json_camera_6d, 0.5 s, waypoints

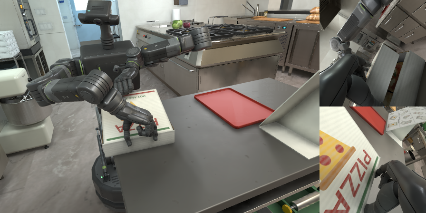R -56 104 637, 8 91 39, 97 -17 18, 46, tips 11 6 124, 14 90 126, 6 44 72, -10 40 64, -21 39 57. L -134 -21 795, 19 98 -5, 47 -4 88, 74, tips 16 15 122, 16 -104 124, 6 -44 72, -10 -40 66, -21 -39 60. Base. Camera 1279, -6 -89 -46
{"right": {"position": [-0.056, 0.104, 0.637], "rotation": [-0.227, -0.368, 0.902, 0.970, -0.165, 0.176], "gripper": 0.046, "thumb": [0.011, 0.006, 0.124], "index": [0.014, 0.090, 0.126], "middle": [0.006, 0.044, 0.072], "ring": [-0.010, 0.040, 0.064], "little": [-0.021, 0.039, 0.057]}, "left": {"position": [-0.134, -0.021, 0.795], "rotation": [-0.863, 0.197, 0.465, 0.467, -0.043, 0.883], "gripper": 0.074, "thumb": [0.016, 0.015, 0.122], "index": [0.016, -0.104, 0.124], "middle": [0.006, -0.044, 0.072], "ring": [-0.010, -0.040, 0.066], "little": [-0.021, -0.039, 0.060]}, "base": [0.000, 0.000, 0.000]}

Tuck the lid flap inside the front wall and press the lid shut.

{"right": {"position": [-0.056, 0.104, 0.639], "rotation": [-0.229, -0.369, 0.901, 0.970, -0.165, 0.179], "gripper": 0.044, "thumb": [0.015, 0.006, 0.125], "index": [0.015, 0.088, 0.126], "middle": [0.006, 0.044, 0.067], "ring": [-0.010, 0.041, 0.060], "little": [-0.021, 0.040, 0.054]}, "left": {"position": [-0.133, -0.006, 0.788], "rotation": [-0.783, 0.331, 0.527, 0.484, -0.210, 0.850], "gripper": 0.052, "thumb": [0.008, 0.001, 0.125], "index": [0.015, -0.106, 0.124], "middle": [0.006, -0.044, 0.076], "ring": [-0.010, -0.040, 0.066], "little": [-0.021, -0.039, 0.059]}, "base": [0.000, 0.000, 0.000]}
